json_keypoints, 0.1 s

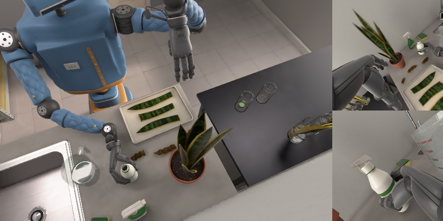R 691 115 237, 72 66 -21, 68 -73 0, 38, tips 17 17 123, 26 70 124, 6 74 124, -15 76 121. L 424 385 542, 0 0 -100, -100 0 0, 96, tips 17 13 122, 29 -106 123, 6 -107 125, -18 -107 121. Camera 893 224 1134, -45 11 -89, 27 96 -1
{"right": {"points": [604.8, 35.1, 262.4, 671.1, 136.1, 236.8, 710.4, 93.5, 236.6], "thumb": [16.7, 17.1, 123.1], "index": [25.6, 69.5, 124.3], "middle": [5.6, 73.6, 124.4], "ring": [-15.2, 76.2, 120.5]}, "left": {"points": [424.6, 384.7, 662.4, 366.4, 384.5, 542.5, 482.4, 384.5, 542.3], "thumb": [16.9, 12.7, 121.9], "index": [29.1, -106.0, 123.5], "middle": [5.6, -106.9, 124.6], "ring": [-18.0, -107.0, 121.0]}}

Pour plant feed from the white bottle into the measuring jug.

{"right": {"points": [599.0, 31.4, 297.8, 670.6, 126.5, 271.8, 699.8, 95.0, 272.2], "thumb": [19.6, 45.5, 116.2], "index": [24.6, 54.0, 120.4], "middle": [5.6, 64.2, 122.1], "ring": [-15.3, 73.0, 120.1]}, "left": {"points": [424.2, 384.6, 662.3, 366.1, 384.5, 542.4, 482.1, 384.5, 542.3]}}
